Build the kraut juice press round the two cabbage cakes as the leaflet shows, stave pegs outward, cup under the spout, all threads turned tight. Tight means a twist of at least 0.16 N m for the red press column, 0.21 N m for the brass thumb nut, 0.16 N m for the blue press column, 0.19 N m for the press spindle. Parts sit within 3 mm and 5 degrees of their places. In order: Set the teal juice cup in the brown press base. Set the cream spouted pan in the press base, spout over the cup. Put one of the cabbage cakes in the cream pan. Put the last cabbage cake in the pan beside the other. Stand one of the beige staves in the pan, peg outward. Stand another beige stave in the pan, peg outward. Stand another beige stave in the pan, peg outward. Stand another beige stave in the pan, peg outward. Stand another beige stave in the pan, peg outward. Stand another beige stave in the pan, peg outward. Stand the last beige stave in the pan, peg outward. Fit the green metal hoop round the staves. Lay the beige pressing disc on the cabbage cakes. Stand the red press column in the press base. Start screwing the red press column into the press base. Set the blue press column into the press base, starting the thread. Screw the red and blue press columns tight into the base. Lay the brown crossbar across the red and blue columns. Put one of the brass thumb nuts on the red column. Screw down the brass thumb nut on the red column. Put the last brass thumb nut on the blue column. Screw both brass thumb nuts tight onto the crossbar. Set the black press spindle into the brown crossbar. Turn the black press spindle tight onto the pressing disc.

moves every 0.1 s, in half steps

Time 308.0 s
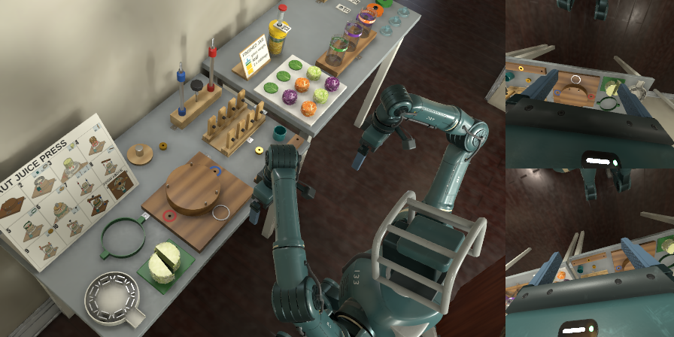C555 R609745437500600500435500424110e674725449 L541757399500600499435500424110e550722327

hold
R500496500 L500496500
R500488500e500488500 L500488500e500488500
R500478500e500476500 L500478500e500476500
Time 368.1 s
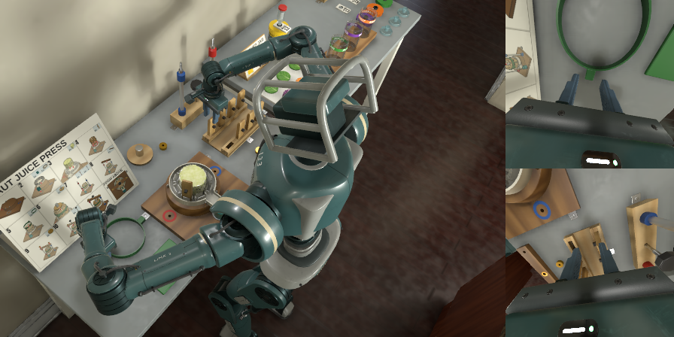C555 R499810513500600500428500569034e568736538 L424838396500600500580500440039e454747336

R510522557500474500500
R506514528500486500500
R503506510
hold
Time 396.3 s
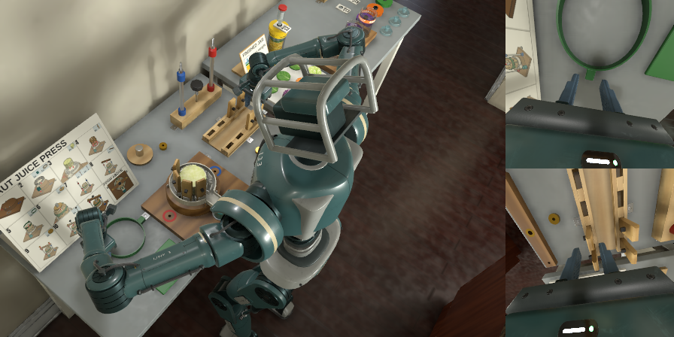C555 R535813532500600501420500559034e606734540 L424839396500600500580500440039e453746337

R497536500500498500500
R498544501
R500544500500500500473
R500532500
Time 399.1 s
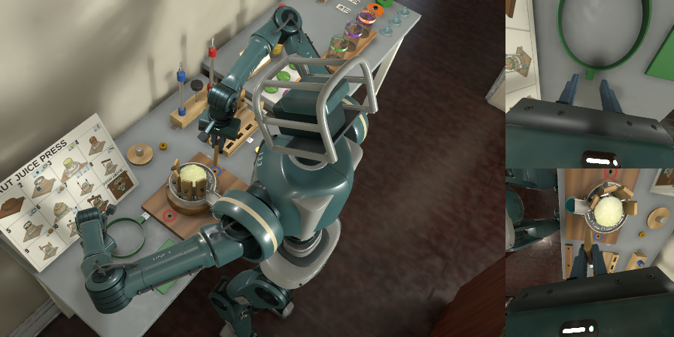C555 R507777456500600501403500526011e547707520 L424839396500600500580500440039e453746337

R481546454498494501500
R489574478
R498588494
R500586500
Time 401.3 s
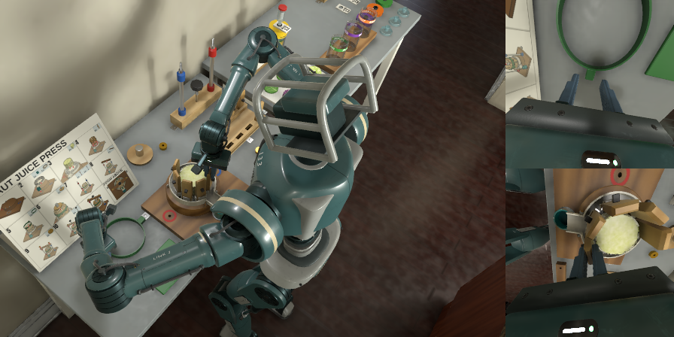C555 R503807452500600500403500524011e534722514 L424839396500600500580500440039e453746337

hold
hold
R501504502502500499515
hold
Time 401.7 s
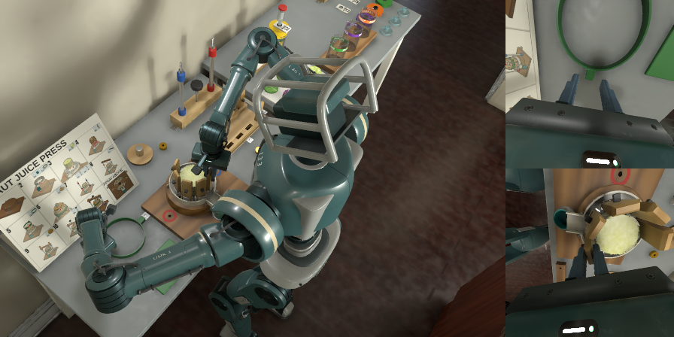C555 R503808452501600501403500524018e533722514 L424839396500600500580500440039e453746337

hold
hold
R500492500
R500476500
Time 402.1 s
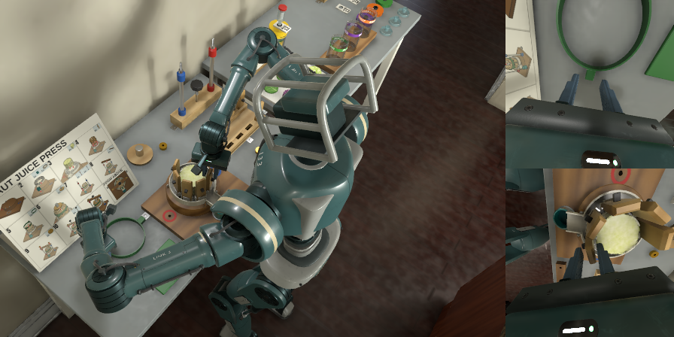C555 R503807452501600501403500524026e533722514 L424839396500600500580500440039e453746337

R501456504500506500508
R503440515500518500500
R506444535498538501500
R508464558500562503500
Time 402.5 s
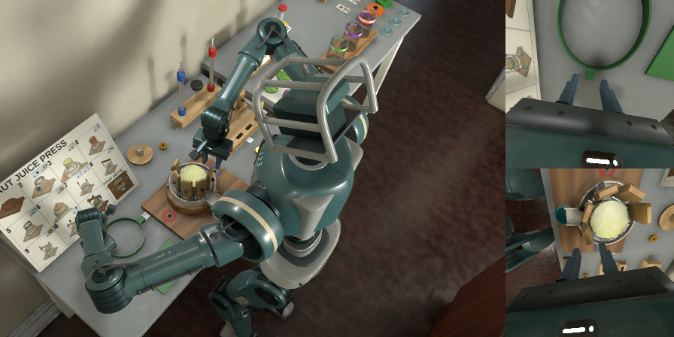C555 R504796458500600501409500542034e539716517 L424839396500600500580500440039e453746337

R513488575500580500500
R513502582500590500500e560488541
R514508584500592500500e560492538
R515512585501592502500e562496537
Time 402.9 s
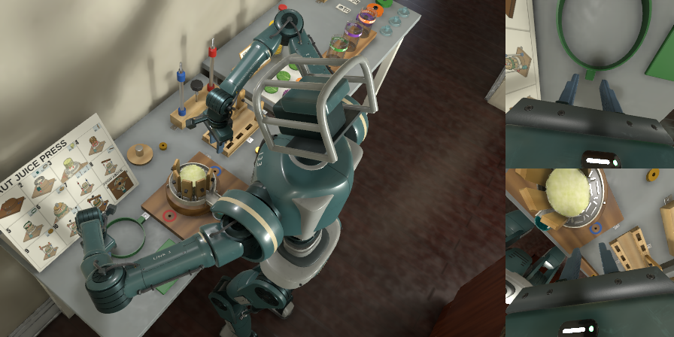C555 R506796475501600501454500589034e551714526 L424839396500600500580500440039e453746337

R515518585501594502500e560502535
R514518587500594500500e557506530
R513518585500592500500e555508527
R514518587501594502500e555510524
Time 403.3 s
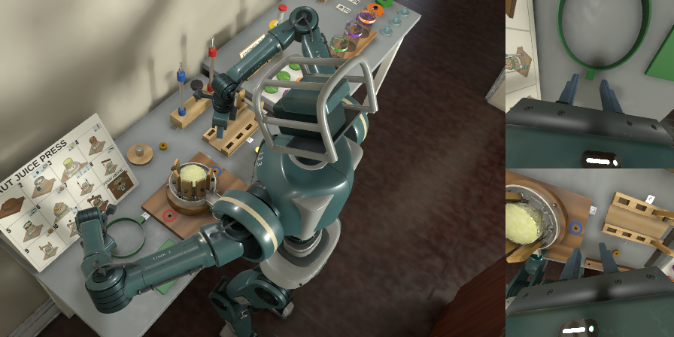C555 R509799491501600500512500599034e564715533 L424838396500600500580500440039e453746337

R514518587501594502500e553510521
R514518584501592502500e547510517
R514518584500592500500e546526519
R514518584500592500500e546534519
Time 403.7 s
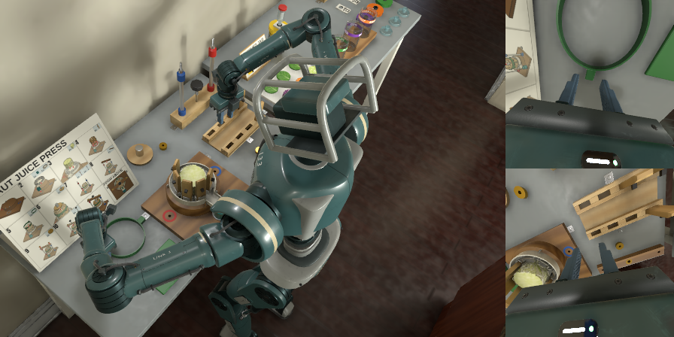C555 R512804511501600500578500562034e575718537 L424839396500600500580500440039e453746337

R515520585500594500500
R514518587501594502500e542534514
R515518585501594502500e538536512
R514518584500592500500e529520506
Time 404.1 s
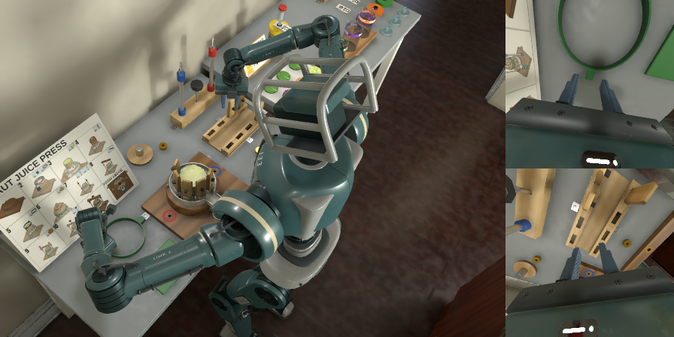C555 R515808529500600499600500498034e584725540 L424838396500600500580500440039e453746337

R512518581500588500500
R511518576500584500500
R512520561502566499500
R508516538503544500500
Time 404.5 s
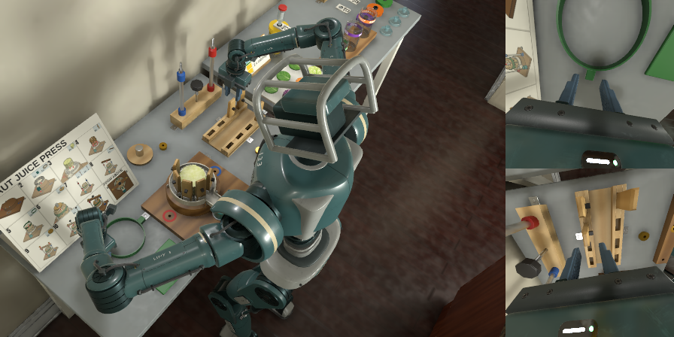C555 R517812544500600499584499446034e587728541 L424838396500600500580500440039e453746337

R504510519501522502500
R500504507500508500500
hold
hold
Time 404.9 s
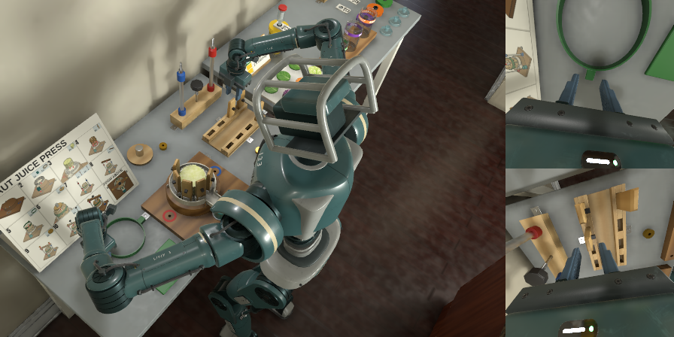C555 R517813545500600499580500441034e587729541 L424839396500600500580500440039e453746337

R500500500
R500502500
R498506501
R497516500
R497528500e497520502
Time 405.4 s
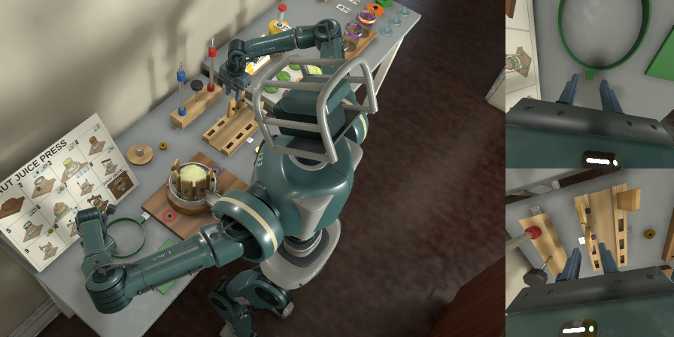C555 R517814545500600499581500441034e586730541 L424839396500600500580500440039e453746337

R498540501e492530503
R500546503
R500540500500500500473
R500524500
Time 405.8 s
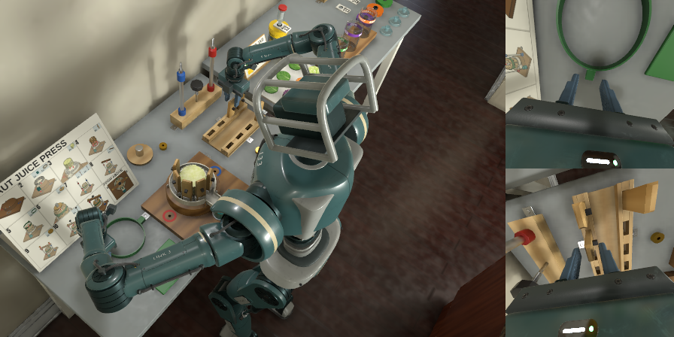C555 R517823546500600499581499441031e585735541 L424839396500600500580500440039e453746337

R500510500
R500504500
hold
hold
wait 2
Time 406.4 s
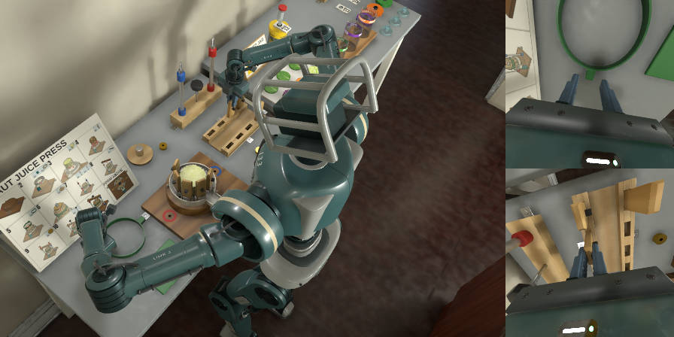C555 R517824546500600499581500441011e584735541 L424839396500600500580500440039e453746337

R500492500
R500480500
R500456500
R499434498500498500500
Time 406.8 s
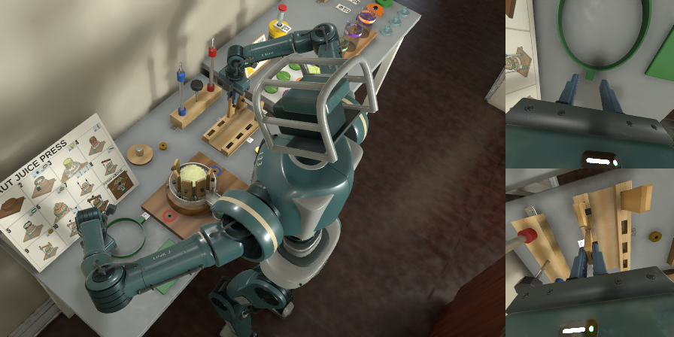C555 R517818546500600500581500441011e586734541 L424839396500600500580500440039e453746337

R493418488500488500500
R487414472500472500500
R475426449500448500500
R465442429500426500500e472468493
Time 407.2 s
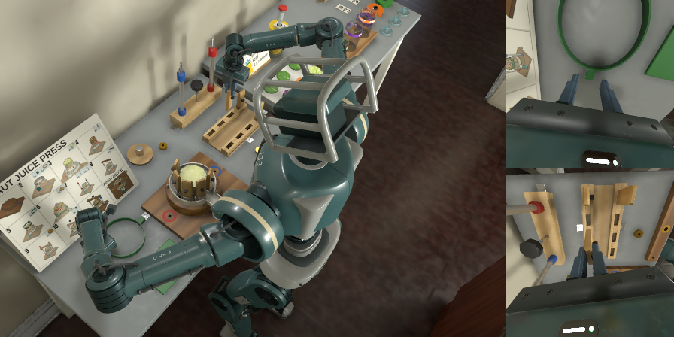C555 R514803540500600500591500459011e587728541 L424838396500600500580500440039e453746337

R459454416500412500500
R458460412499408498500
R457462408499406498500
R455462409500406500500
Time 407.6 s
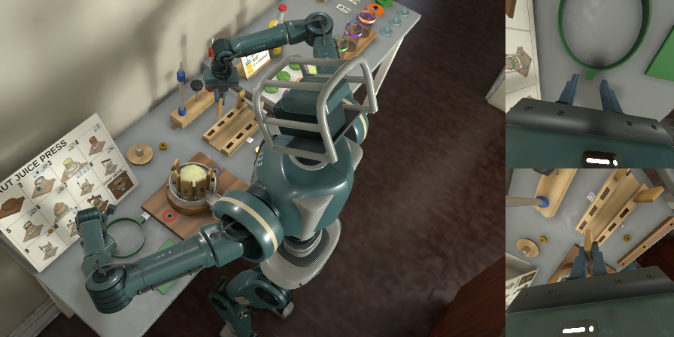C555 R504793519500600500595500533011e577723539 L424838396500600500580500440039e453746337

R455460409500406500500
R457460408500406500500
R458460409500406500500e435478473
R457462410499406498500e435478468
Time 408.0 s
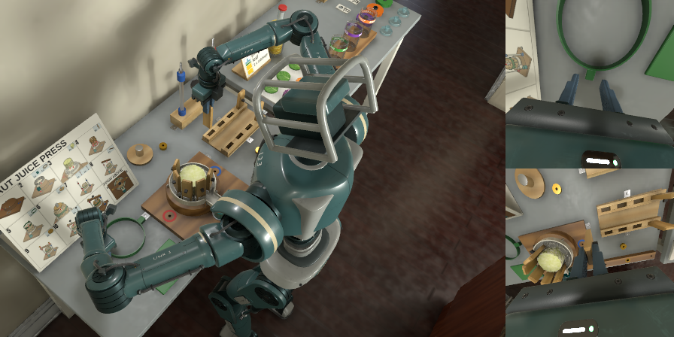C555 R496784499500600501551499586011e564719534 L424838396500600500580500440039e453746337

R457460410499406498500
R458462409497406500500
R457462410498406501500
R458468412500410500500
